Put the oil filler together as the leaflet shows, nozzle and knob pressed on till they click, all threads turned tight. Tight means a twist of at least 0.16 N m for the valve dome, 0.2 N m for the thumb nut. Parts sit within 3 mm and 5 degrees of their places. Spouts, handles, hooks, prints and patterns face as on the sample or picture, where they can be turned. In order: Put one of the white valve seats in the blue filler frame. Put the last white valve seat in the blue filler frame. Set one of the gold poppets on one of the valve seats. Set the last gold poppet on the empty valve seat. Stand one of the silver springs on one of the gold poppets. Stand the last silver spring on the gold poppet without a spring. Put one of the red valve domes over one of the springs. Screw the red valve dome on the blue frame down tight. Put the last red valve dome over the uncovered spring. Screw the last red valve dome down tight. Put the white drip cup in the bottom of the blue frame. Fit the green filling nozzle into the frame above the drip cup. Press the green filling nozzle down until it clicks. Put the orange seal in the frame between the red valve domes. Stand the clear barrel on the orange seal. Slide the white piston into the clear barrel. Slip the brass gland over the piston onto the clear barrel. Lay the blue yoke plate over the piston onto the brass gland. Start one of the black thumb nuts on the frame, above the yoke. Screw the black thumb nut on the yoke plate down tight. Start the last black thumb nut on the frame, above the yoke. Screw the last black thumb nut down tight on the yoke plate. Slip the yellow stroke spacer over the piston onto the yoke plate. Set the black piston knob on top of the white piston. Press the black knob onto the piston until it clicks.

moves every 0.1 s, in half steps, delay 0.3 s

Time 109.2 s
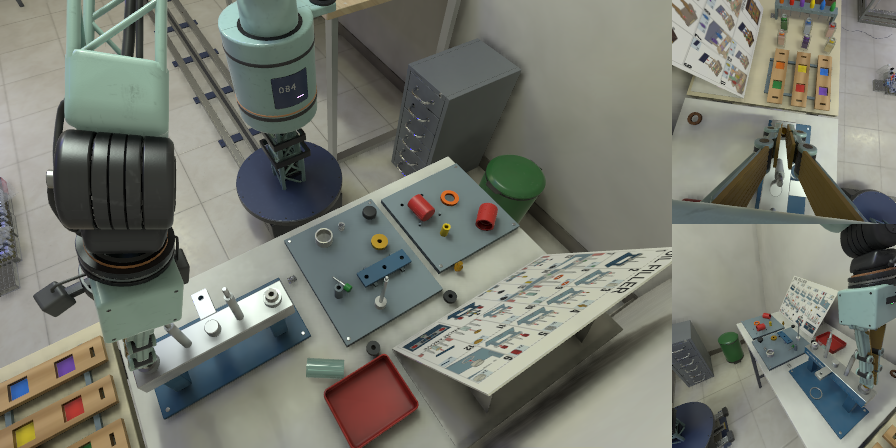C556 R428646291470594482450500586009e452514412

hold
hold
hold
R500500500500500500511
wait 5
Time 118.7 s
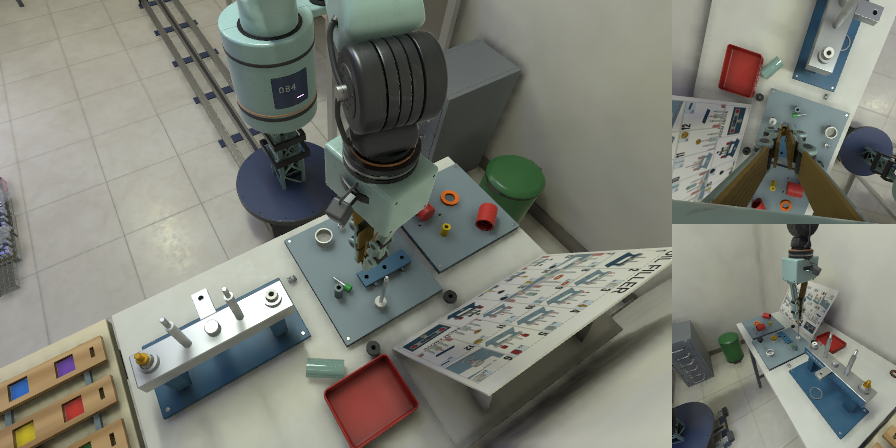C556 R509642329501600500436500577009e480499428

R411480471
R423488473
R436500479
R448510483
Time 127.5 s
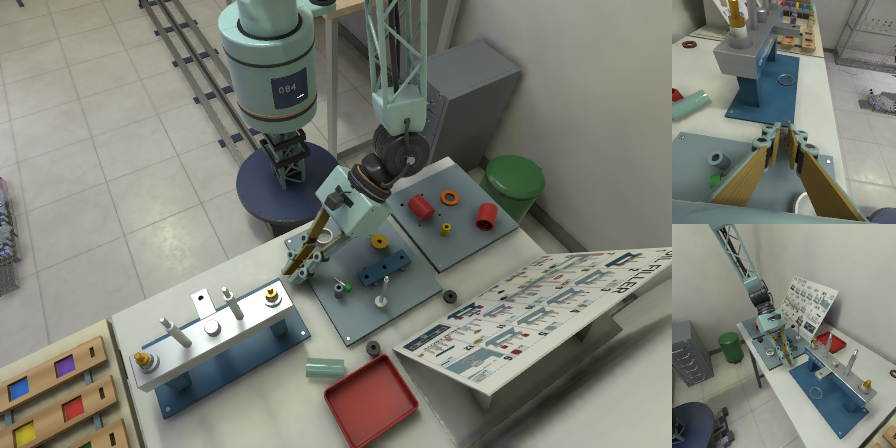C556 R479685345440571463447500585014e508517422

R449444491508508475500
R444444484510510469500
R445448476511510467500
R449452473511510467500
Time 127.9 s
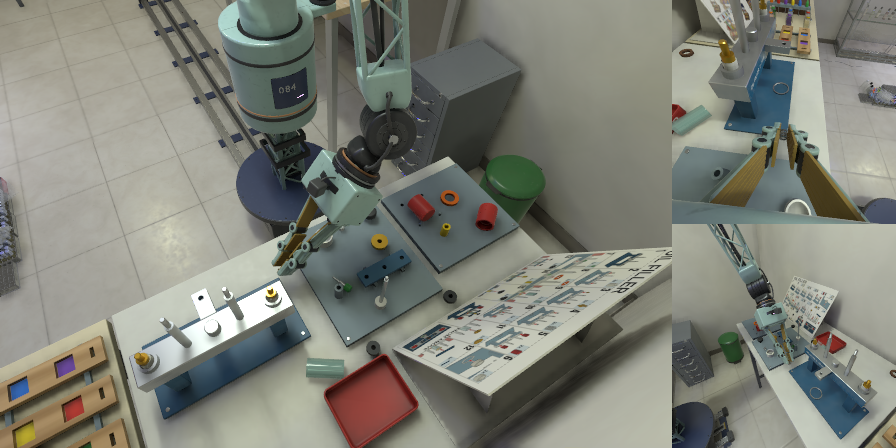C556 R474675345446577466449502586014e498507426

R455460472508508469500
R459464472508508469500
R461468472506508471500
R461470472506508471500
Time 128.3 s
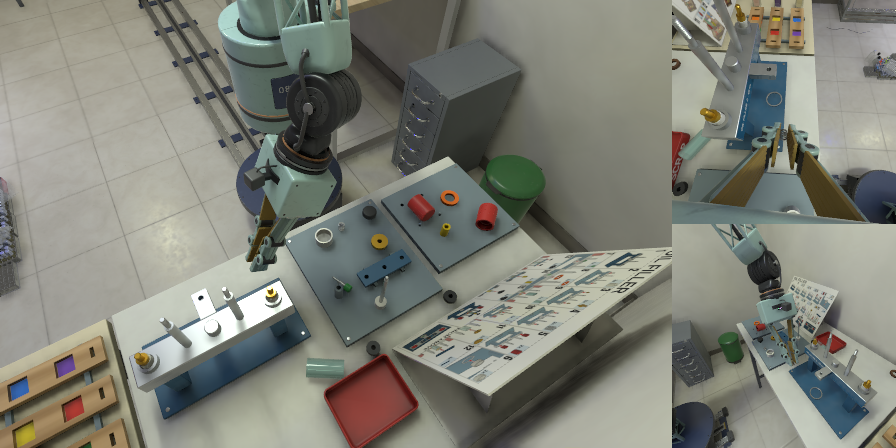C556 R461663340465591477458507590014e472494432

R461472472508508469500
R462470470509508467500
R462470466509510465500
R462470466509510463500
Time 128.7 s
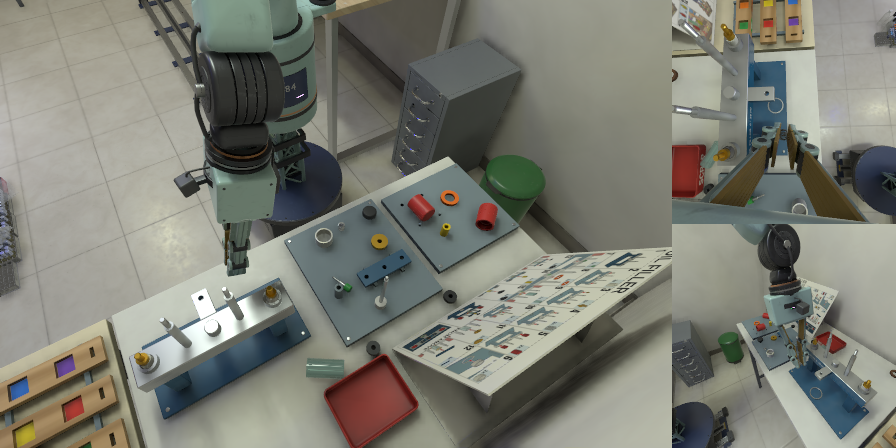C556 R452656334485597484466510593014e457492433

R461472464509508463500
R461472462509508463500
R461474460509510465500
R461474458509510465500
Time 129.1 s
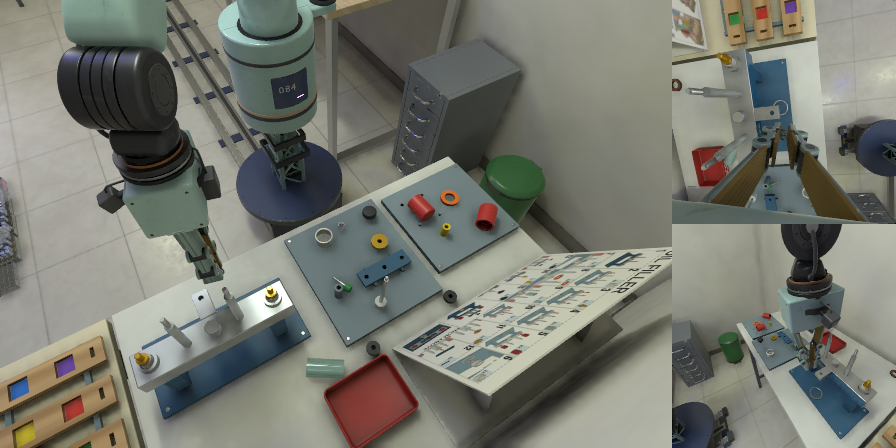C556 R444648326509599491475511596014e441496428

R462474456509510463500
R460476454509510463500
R461478450509510463500
R461480446509510465500
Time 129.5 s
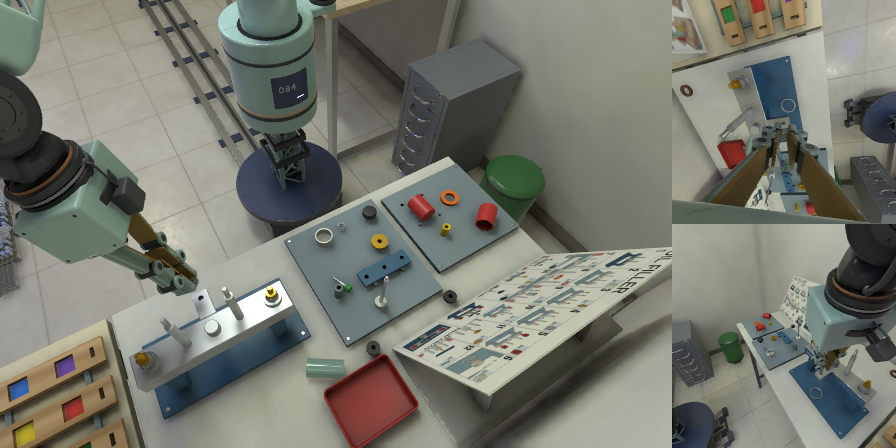C556 R435641317533594497485509598014e426507420

R462484442507510467500
R466490439506508471500
R472500442506508475500
R481514445505508478500
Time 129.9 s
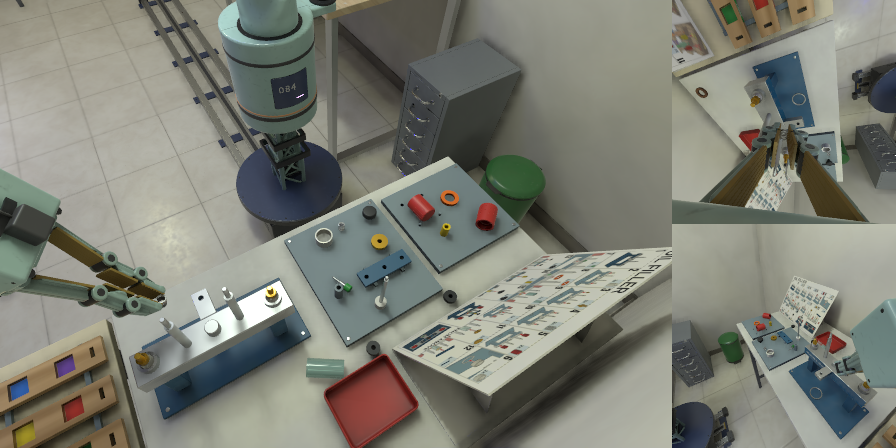C556 R426635305555584500493504600014e411526409

R492524458502506482500
R499534476502504488500
R501534490501504492500
R503526496
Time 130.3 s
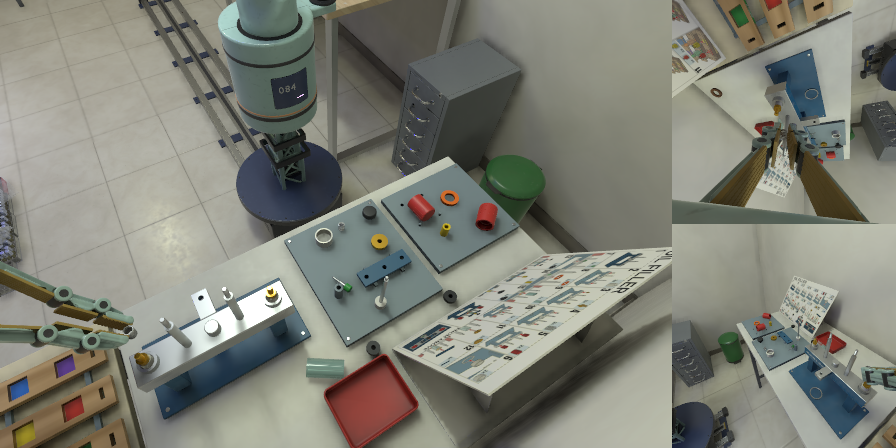C556 R421635293567574501498500600014e402548399

R502514500
hold
hold
hold
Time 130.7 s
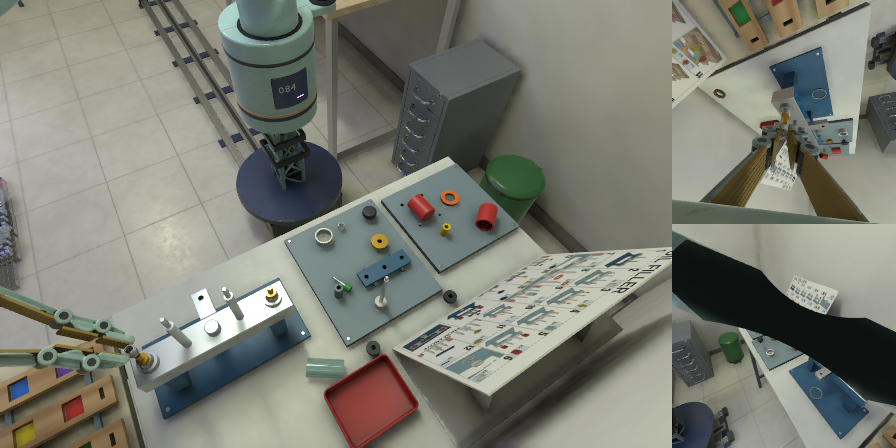C556 R421640290571570500500500600014e400553398

hold
hold
R500504500
R498508500
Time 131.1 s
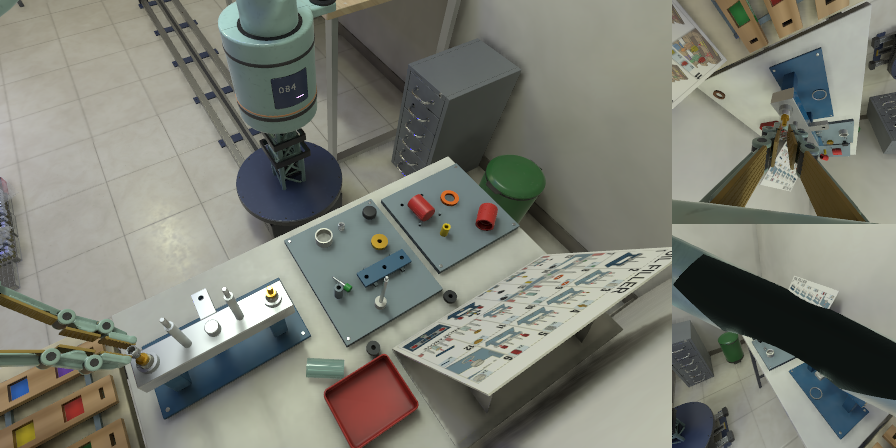C556 R421641290571571500500500600014e400552398

R498510500
R500510500
R500512500
R500512500
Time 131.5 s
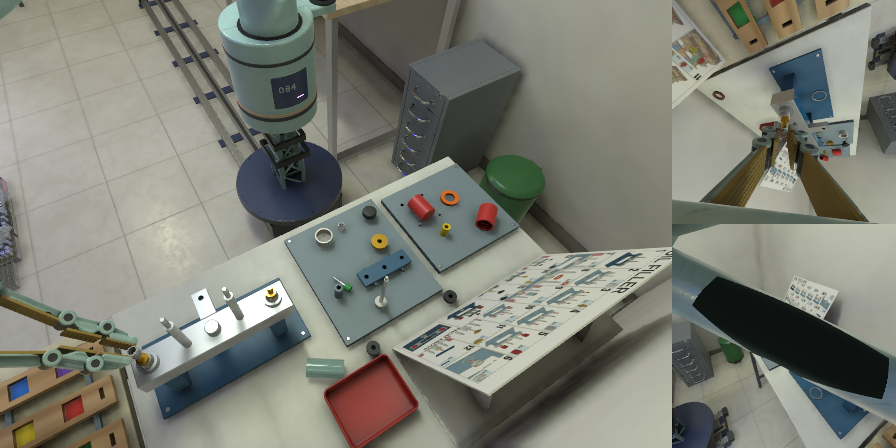C556 R421642290571571500500500600014e400553398

R498512500
R500518500
R500502500500500500500
R500500500500500502500
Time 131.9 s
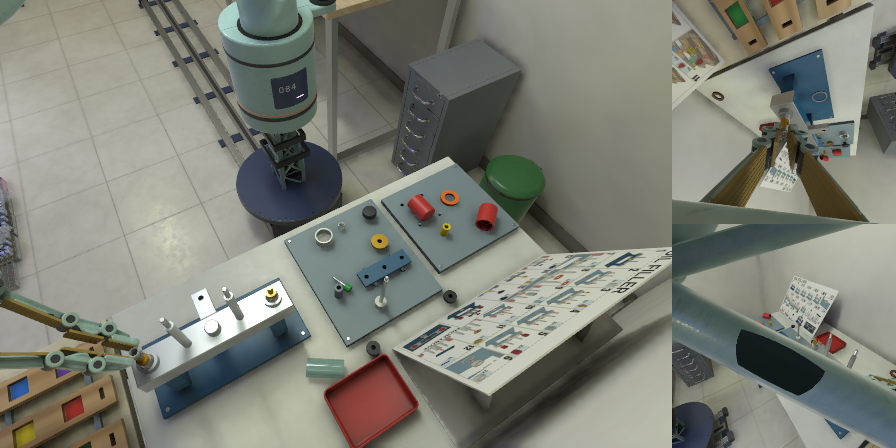C556 R421643290571570500500500600014e400554397

hold
hold
hold
hold
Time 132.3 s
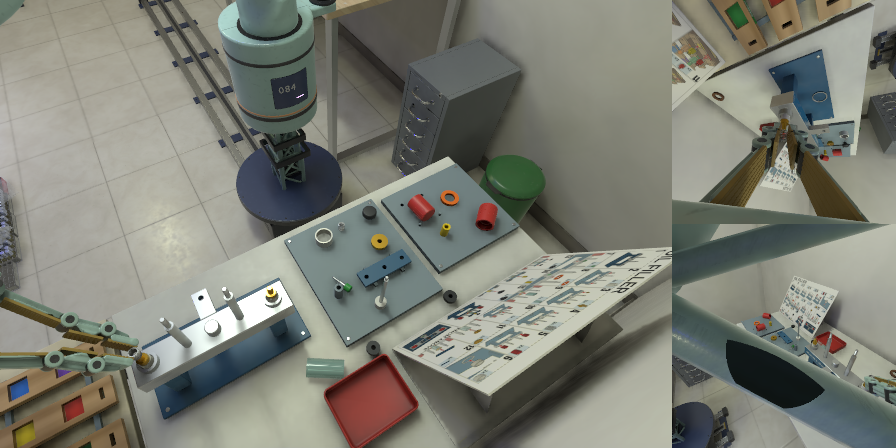C556 R421643290571570500500500600014e400554398

R500498500
R500496500
R498496500502500502500
hold
hold
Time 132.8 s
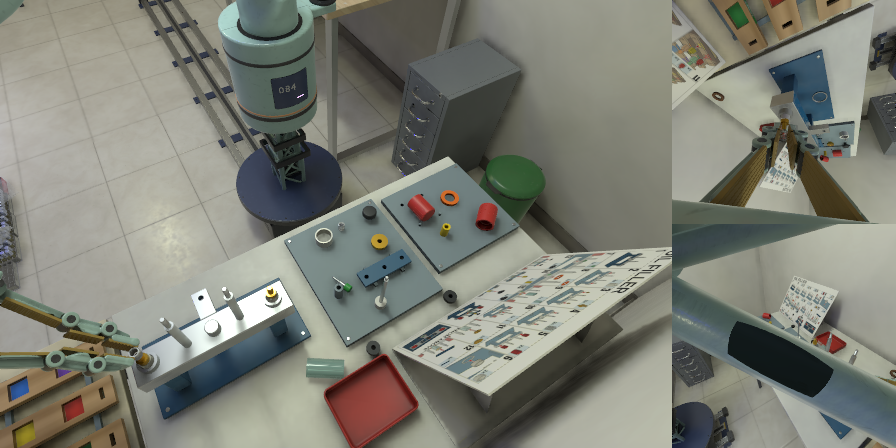C556 R421643290571570500500500600014e400553398

hold
hold
hold
R500502498
